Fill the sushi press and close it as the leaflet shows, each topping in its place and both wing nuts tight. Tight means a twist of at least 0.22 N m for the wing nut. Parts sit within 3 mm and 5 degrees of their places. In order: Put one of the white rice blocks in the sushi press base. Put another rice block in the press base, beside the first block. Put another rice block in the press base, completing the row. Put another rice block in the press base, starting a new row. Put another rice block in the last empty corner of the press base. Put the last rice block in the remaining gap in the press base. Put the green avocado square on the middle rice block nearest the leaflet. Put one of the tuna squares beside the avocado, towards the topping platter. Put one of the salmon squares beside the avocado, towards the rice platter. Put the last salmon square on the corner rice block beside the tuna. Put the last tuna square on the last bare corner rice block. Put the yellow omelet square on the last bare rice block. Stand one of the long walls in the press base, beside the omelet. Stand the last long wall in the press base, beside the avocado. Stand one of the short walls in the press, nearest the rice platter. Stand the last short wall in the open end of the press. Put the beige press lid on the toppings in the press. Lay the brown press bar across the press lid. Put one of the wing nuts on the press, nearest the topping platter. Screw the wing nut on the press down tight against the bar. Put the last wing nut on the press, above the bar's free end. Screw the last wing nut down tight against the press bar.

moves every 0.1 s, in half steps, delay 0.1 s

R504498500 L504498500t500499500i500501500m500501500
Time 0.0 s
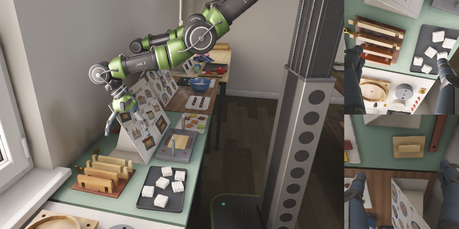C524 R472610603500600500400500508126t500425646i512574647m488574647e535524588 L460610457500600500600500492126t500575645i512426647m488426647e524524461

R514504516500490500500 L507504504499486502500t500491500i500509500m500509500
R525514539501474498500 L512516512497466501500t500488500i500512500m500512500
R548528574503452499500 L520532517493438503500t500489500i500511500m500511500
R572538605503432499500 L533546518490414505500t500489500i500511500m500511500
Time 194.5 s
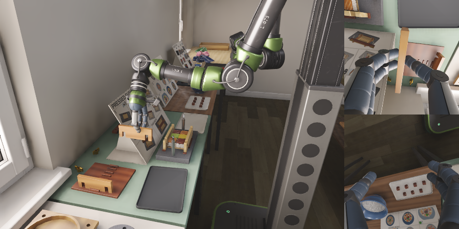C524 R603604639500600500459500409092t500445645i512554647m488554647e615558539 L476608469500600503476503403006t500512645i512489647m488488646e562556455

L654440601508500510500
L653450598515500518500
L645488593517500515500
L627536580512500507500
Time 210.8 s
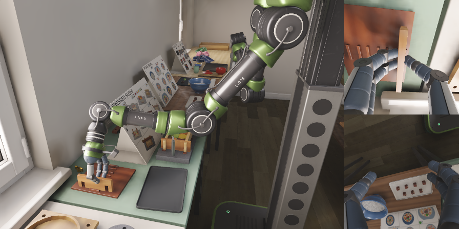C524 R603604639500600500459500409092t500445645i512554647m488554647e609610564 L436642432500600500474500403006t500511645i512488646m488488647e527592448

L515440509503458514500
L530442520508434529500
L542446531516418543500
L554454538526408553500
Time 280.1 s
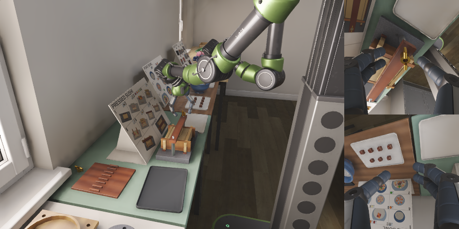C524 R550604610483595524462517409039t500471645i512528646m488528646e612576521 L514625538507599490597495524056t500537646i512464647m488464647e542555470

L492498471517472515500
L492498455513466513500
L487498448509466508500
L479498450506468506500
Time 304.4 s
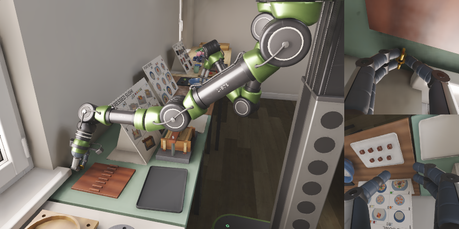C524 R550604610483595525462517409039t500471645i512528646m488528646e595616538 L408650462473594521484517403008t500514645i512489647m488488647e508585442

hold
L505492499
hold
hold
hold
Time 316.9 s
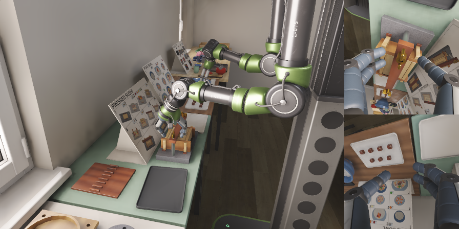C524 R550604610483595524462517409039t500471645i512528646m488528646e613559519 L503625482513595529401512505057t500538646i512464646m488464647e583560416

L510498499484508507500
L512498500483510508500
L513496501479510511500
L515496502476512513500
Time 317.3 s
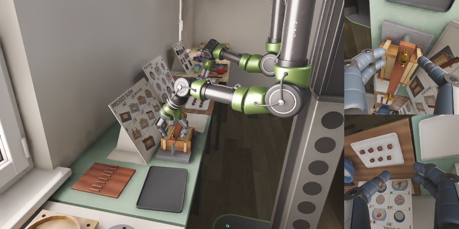C524 R550604610483595524462517409039t500471645i512528646m488528646e613559519 L504625482510598519401508509057t500538646i512464646m488464647e583560415

L515496502475512515500
L518496504476512513500
L525498517478502513500
L532498531482492510500
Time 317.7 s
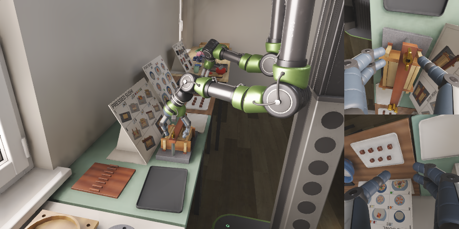C524 R550604610483595524462517409039t500471645i512528646m488528646e613559519 L507625483503600505401503514057t500538646i512464646m488464647e581560415

L540498534489482507500
L544498527493476503500
L547498512499472502500
L546500498500472500500
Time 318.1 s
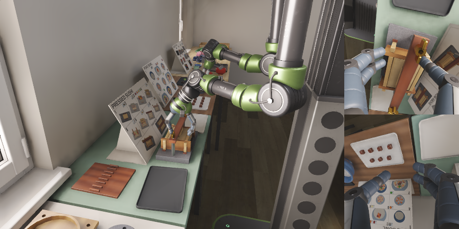C524 R550604610483595524462517409039t500471645i512528646m488528646e613559519 L513625487500600500400500503059t500540646i512464646m488464647e579560416

L539500479500472500500
L526500469500472500500t500496499
L508500460498470499500t500496499
L492500460498470499500
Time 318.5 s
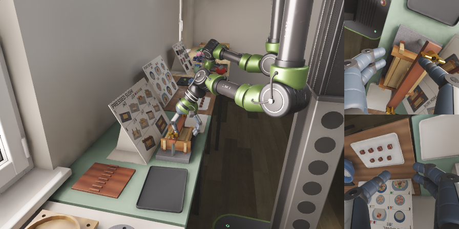C524 R550604611483595524462517409039t500471645i512528646m488528646e613559519 L517625484500600500401500487056t500537645i512464646m488464647e580560413

L472500469500470500500t500499500
L459502482500470500500
L453500500500470500500t500502501
L453500516500470500500t500504501
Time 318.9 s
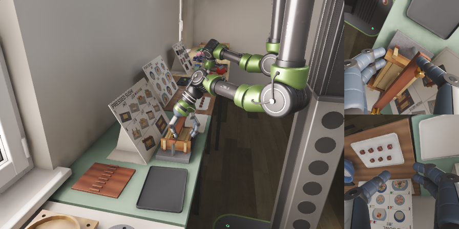C524 R550604610483595525462517409039t500471645i512528646m488528646e613559519 L512625481500600500404500471053t500534645i512464646m488464647e579560416

L460500534500470500500
L471500548500470500500t500505500
L488498554500470500500t500504500
L504498554500472500500t500503500
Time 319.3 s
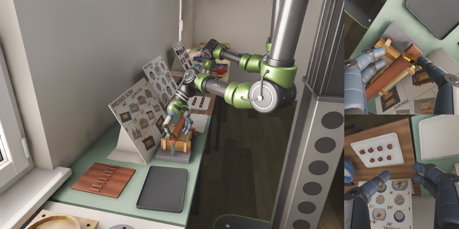C524 R550604610483595525462517409039t500471645i512528646m488528646e613559519 L507625486500600500410500455058t500539645i512464646m488464647e573560425

L523498547500472500500
L535498535500472500500t500499500
L541498518500472500500t500497500
L542500500500472500500t500495500
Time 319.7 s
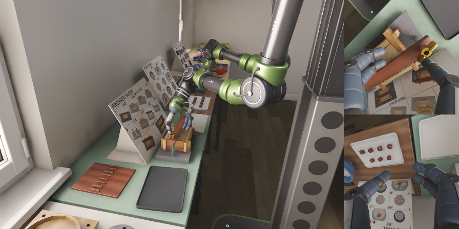C524 R550604610483595524462517409039t500471645i512528646m488528646e613559519 L511625493500600500419500442062t500543646i512464646m488464647e570559430

L535500481500470500500t500494500
L526502465500470500500t500495500
L507500458500470500500t500497500
L489502456501470498500
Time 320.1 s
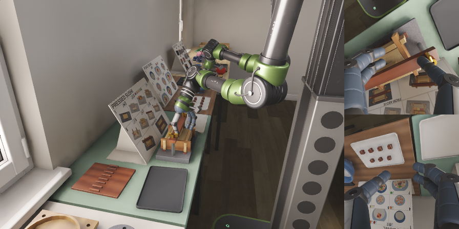C524 R550604611483595524462516409039t500471645i512528646m488528646e613559519 L515625490499600500428500430054t500535646i512464646m488464647e571560428

L471500463501470498500
L456500476500470500500t500503500
L449500495500470500500t500504500
L447500510500470500500
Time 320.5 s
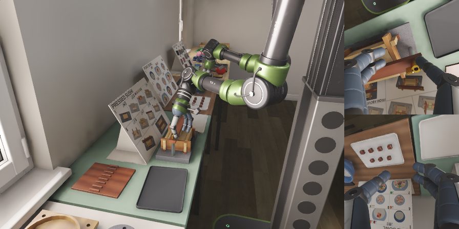C524 R550604610483595524462517409039t500471645i512528646m488528646e613559519 L509626486500600500441500419054t500535645i512464646m488464647e569559430

L455500528500470500500t500504500
L464498539500472500500t500504500
L482498548500480500500
L501498548500486500500
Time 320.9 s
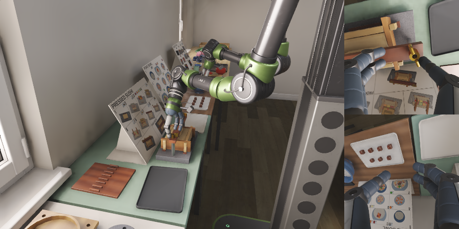C524 R550604610483595524462517409039t500471645i512528646m488528646e613559519 L503626490500600500455500411060t500541645i512464646m488464647e563558438

L522498541t500498500
L535498531
L532500517t500495500
Lt500494500
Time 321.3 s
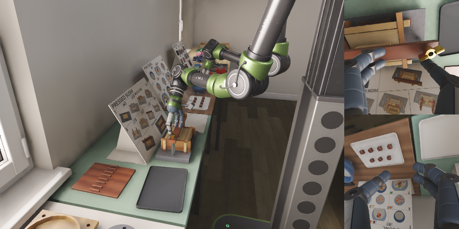C524 R550604610483595524462517409039t500471645i512528646m488528646e613559519 L506626496500600500457500410060t500541646i512464646m488464647e562557441

L513500501
Lt500495500
hold
hold
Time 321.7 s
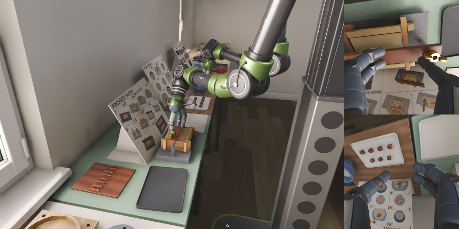C524 R550604610483595524462517409039t500471645i512528646m488528646e613559519 L507626497500600500457500410056t500537646i512464646m488464647e562557441

hold
L517498492
L529498483
L534500471t500499499
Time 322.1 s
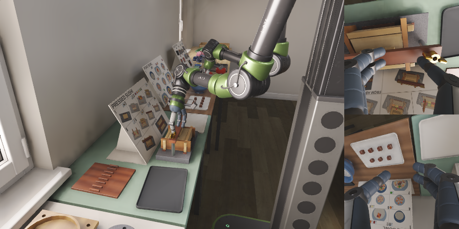C524 R550604610483596524462517409039t500471645i512528646m488528646e613559519 L509626496500600500457500410055t500536646i512464646m488464647e563557440

L530500462
L515500453
L500500451t500503500
L479500457t500504501
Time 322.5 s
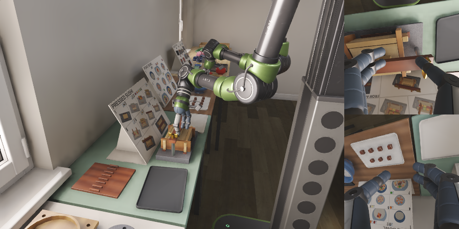C524 R550604610483595524462516409039t500471645i512528646m488528646e613559519 L512626490500600500457500410052t500533645i512464646m488464647e567559434

L466502467t500505501
L457502483t500506501
L455500501
L461498518t500504500
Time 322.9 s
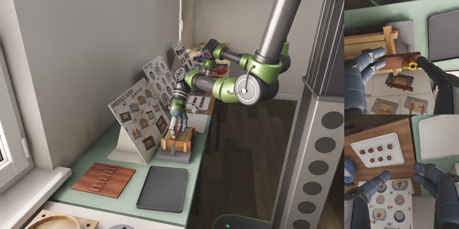C524 R550604610483595524462517409039t500471645i512528646m488528646e613559519 L506626486501600500457500410057t500537646i512464646m488464647e565559434

L470498533t500503500
L487498541
L502498546
L520500540t500498500
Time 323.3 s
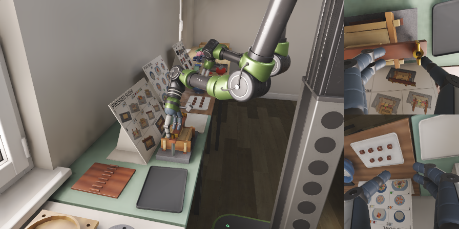C524 R550604610483595524462517409039t500471645i512528646m488528646e613559519 L503626492500600500457500409061t500542646i512464646m488464647e561557440

L535500531t500496500
L544500515t500495500
L550500498t500494500
L547500477t500494500
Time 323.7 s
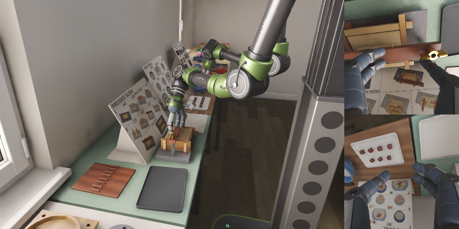C524 R550604610483596524462517409039t500471645i512528646m488528646e613559519 L508626496500600500457500410059t500540646i512464646m488464647e563557441

L537500462t500495500
L520500451
L503502448
L484502453t500502500
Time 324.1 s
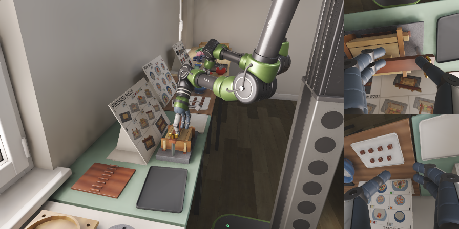C524 R551604610483595524462516409039t500471645i512528646m488528646e613559519 L512626491500600500457500410052t500533645i512464646m488464647e567559435

L468502464t500504500
L459500479t500505500
L455500496t500506500
L460498515t500505500
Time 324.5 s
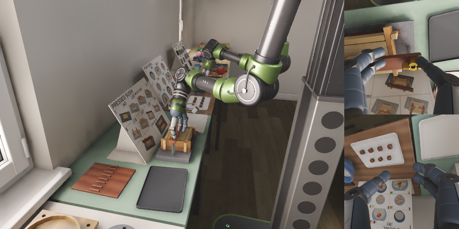C524 R550604610483595524462517409039t500471645i512528646m488528646e613559519 L507626486501600500457500410055t500536645i512464646m488464647e566559434

L466498529t500504500
L480498525
L490498517
hold
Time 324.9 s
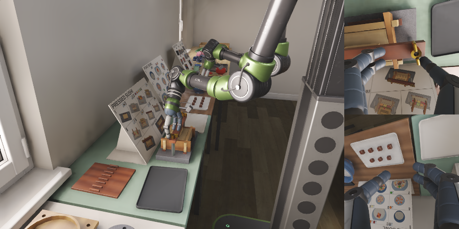C524 R550604610483595524462517409039t500471645i512528646m488528646e613559519 L502626490500600500457500410060t500541645i512464646m488464647e562557439

Lt500498500
hold
Lt500497500
L502500497t500500501i500504500m500504500
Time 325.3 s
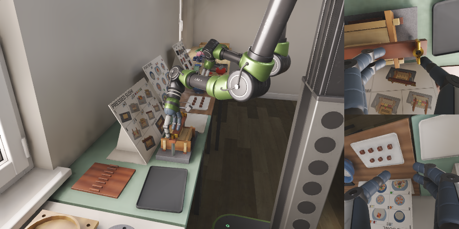C524 R550604610483595524462517409039t500471645i512528646m488528646e613559519 L502626490500600500457500410060t500541645i512464646m488464647e562557439

L503500488500492500500t500500501i500505500m500505500
L505502477500482500500t500501500m500505500
L505502465500474500500t500500499i500505500m500505500
L506504459500470500500i500505500m500505500
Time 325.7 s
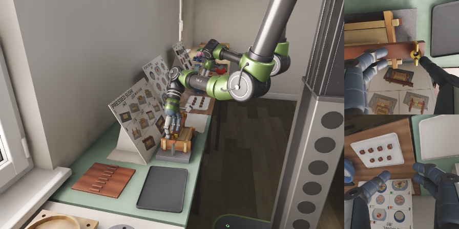C524 R550604610483595524462517409039t500471645i512528646m488528646e613559519 L502627488500600500464500407055t500541646i512468646m488469647e562558438

L508502460500472500500i500505500m500505500
L506502466500476500500i500505500m500505500
L505500477500484500500i500505500m500505500
Li500505500m500505500
